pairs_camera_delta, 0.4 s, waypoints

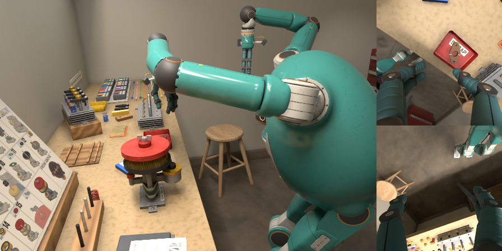R 275 -265 1405, 7 93 37, -26 38 -89, 126, tips 0 -75 146, 12 74 147, -12 74 147. L -89 -69 1144, 7 92 37, -67 -23 70, 52, tips 0 35 145, 12 -34 147, -12 -34 147. Base. Camera 1374, -6 -93 -37

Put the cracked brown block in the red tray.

R: position x=-1 y=+0 z=+0 rotation rx=-0.1 ry=+0.0 rz=+0.1 | L: position x=+3 y=-1 z=-4 rotation rx=+0.0 ry=-0.3 rz=-0.2 grip=+1 thumb thumb_x=+0 thumb_y=+0 thumb_z=+0 index index_x=+0 index_y=+0 index_z=+0 middle middle_x=+0 middle_y=+0 middle_z=+0 | base forward=+0 left=+0 turn_left=+0.0
